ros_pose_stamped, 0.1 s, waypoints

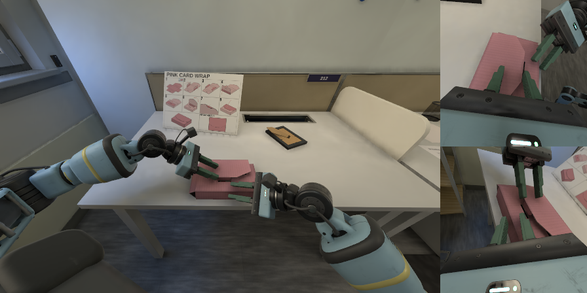R 501 110 794, 5 91 -42, 86 17 48, 26. L 535 194 812, 36 -73 -58, -90 -44 -1, 39. Base. Camera 234 36 1179, 72 33 -61, 41 -91 0
right_pose: {position: {x: 0.5009, y: 0.1097, z: 0.7936}, orientation: {x: -0.433, y: -0.721, z: -0.479, w: 0.250}}
right_gripper: {position: 0.0258}
left_pose: {position: {x: 0.5346, y: 0.1939, z: 0.8119}, orientation: {x: 0.751, y: -0.474, z: 0.392, w: 0.239}}
left_gripper: {position: 0.0390}
base: {forward: 0.0000, left: 0.0000, turn_left: 0.000}

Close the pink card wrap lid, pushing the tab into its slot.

right_pose: {position: {x: 0.5007, y: 0.1087, z: 0.7881}, orientation: {x: -0.440, y: -0.722, z: -0.470, w: 0.253}}
right_gripper: {position: 0.0248}
left_pose: {position: {x: 0.5330, y: 0.1930, z: 0.8110}, orientation: {x: 0.751, y: -0.474, z: 0.392, w: 0.240}}
left_gripper: {position: 0.0389}
base: {forward: 0.0005, left: -0.0007, turn_left: 0.000}
